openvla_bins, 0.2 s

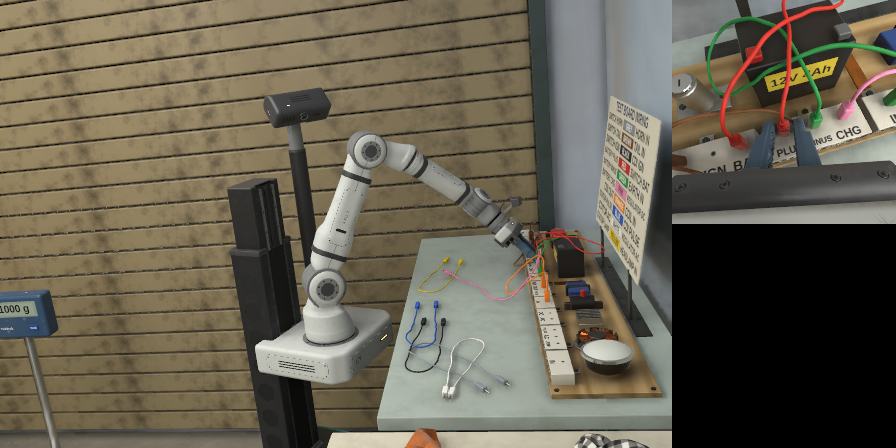R 575 88 2025, 73 68 -11, -39 27 -88, 20. Base. Camera 1534, -12 -96 -25

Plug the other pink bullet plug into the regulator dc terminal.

122 119 128 129 128 129 46 128 128 128
